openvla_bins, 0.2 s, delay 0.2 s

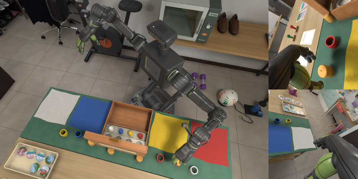R -269 -252 981, -1 54 84, -81 49 -33, 96, tips 15 -12 123, 21 106 124, 4 106 125, -13 107 122, -28 104 102. L 270 406 947, 11 70 70, 86 -43 29, 59, tips 15 -10 124, 24 -85 126, 7 -84 125, -10 -40 66, -22 -39 60. Base. Camera 1864, 1 -54 -84

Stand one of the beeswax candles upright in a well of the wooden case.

128 128 128 128 128 128 255 128 128 128 128 128 128 128 128 128 128 128 128 128 128 128 128 137 139 128 128 128 149 128 133 128 128 128 128 128 126 128 127 128 129 128 128 129 128 128 128
